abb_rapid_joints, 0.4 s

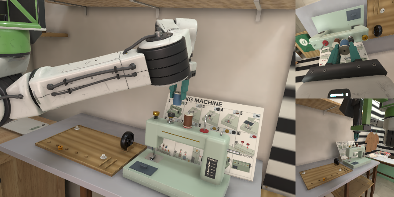R joints 61 106 -78 97 108 -100 33, 848 -161 330, -1 0 -100, -12 99 1, 31. Torso joints 420. Base. Camera 126 -556 540, 78 57 -27, 60 -79 6
MoveAbsJ [60.6,105.7,-77.9,97.1,107.8,-99.7,32.7], vmax, fine, tool0;
g_MoveTo 30.8;
Set_torso [419.7];
Set_base [0.0,0.0,0.0];

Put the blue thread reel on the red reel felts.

MoveAbsJ [58.9,106.6,-78.4,79.5,104.8,-104.1,17.1], vmax, fine, tool0;
g_MoveTo 21.4;
Set_base [-0.1,0.0,0.0];
